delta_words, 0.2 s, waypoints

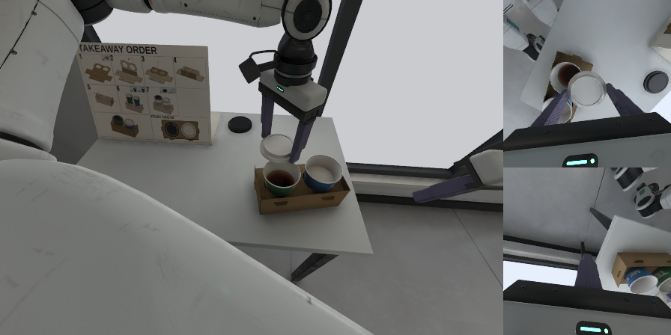R 379 361 202, -13 96 24, -99 -13 -5, 0. L 69 322 326, -1 100 0, -59 -1 81, 94. Base. Head 30 52. Camera 470, 0 79 62, 100 0 0

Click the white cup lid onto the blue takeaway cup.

R right 0 tipaway 0 L right 55 down 1 near 9 tipaway 0 close 10 B500500500 E499500
